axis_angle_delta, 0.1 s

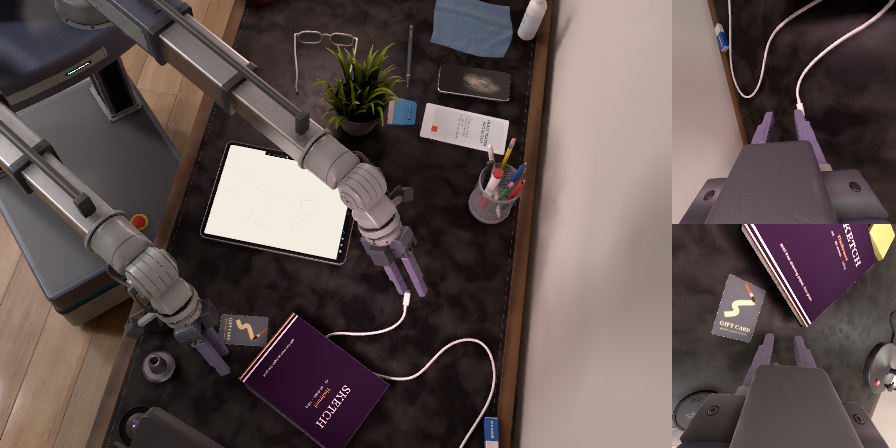R 779 26 40, 47 13 -87, 84 -37 40, 30. L 855 370 56, 58 12 -81, -67 -50 -55, 30. Camera 1117 -27 1274, -33 26 -91, 55 83 4

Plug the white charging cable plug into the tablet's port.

right position: 0.0 0.0 0.0
left position: 0.1 0.0 -0.7; rotation: -0.94 0.22 0.25 10.1
